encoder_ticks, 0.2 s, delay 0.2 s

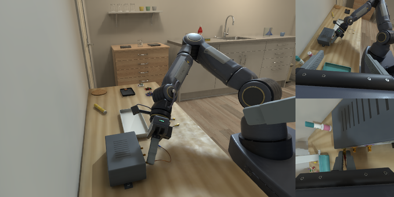R joints 65 48 65 119 139 -17 27, 477 -160 47, 46 64 -61, -4 -67 -74, 7. L joints -1 0 1 98 36 82 93, 375 110 332, 2 -83 -56, -99 -8 8, 110. Torso joints 448. Camera 606 258 431, -27 -88 -39, -95 30 -3
2793,2591,2789,3405,3634,1857,2361,7,2042,2050,2055,3162,2462,2976,3101,110,448

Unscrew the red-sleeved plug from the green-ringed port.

2389,2357,2471,3415,3418,1809,2689,0,2042,2050,2055,3160,2462,2978,3102,110,447
